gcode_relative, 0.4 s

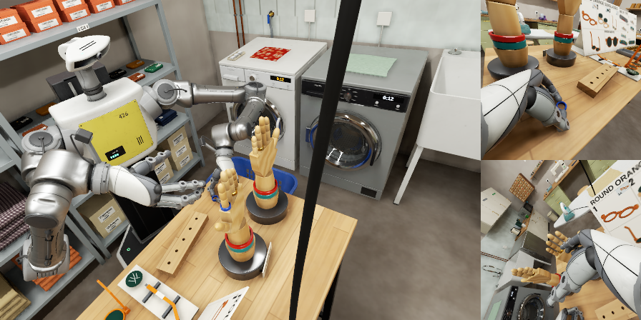R 658 -14 324, -10 95 -28, 95 0 -32, 104, tips 9 -10 133, 25 112 135, 7 113 135, -11 113 131. L 515 118 4, -4 -65 -76, -100 5 1, 9, tips 17 -33 121, 18 -68 123, 7 -47 76, -11 -44 68. Base. Camera 1120 -190 728, -62 45 -65, 67 74 -12

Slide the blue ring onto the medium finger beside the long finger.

T2 G91 G1 X0.9 Y-0.5 Z1.9 A0.0 B0.0 C0.0 S6.3
T2 M100 (thumb) 0.1 1.3 0.8
T2 M100 (index) 0.0 -1.9 1.2
T2 M100 (middle) 0.0 0.0 -1.2
T2 M100 (ring) 0.0 -1.0 -1.3
